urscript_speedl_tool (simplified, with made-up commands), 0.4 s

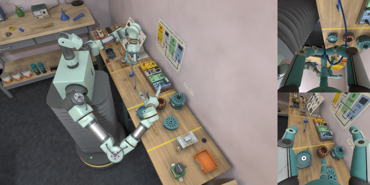R 85 917 714, 9 34 94, 99 11 -13, 142, tips 0 -82 147, 71 41 147, -71 41 147. L -52 863 961, -8 91 -40, 66 35 66, 8, tips 0 14 133, 6 -4 137, -13 -6 133. Base. Camera 1220, 0 78 62, 100 0 0

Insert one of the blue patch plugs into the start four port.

right: speedl(in_tool([0.000, 0.000, -0.001, 0.00, 0.00, 0.00]), a=5)
right: rq_move(0)
right: set_thumb([0.000, 0.000, 0.000])
right: set_index([0.000, 0.000, 0.000])
right: set_middle([0.000, 0.000, 0.000])
left: speedl(in_tool([-0.055, 0.237, 0.138, -0.44, -0.09, 0.13]), a=5)
left: rq_move(255)
left: set_thumb([0.000, 0.000, 0.000])
left: set_index([0.000, 0.000, 0.000])
left: set_middle([0.000, 0.000, 0.000])
set_base([0.000, 0.000, 0.000])
